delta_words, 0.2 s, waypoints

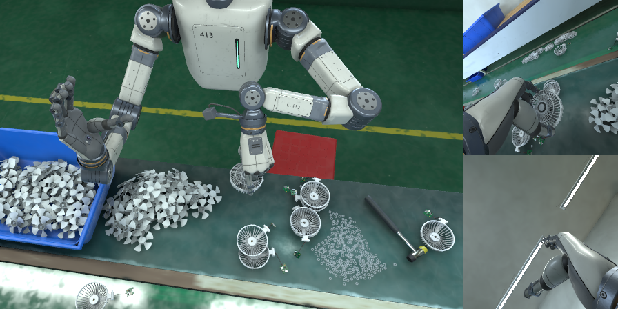R -265 471 399, 76 -65 3, -65 -75 10, 96, tips 15 -12 123, 21 106 124, 4 106 126, -12 107 122, -28 104 102. L 1 795 408, -10 100 -1, -17 0 98, 56, tips 15 1 124, 14 -94 125, 6 -45 62, -10 -43 56, -22 -42 51. Camera 1006, -4 86 51, 100 5 0

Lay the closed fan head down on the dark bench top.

R right 0t500500500i501500500m500500500r500500500l500500500 L right 7 down 46 away 15 tipaway 1 ccw 2 tipright 4 close 15t500483501i501515502m500500500r500500500l500500500
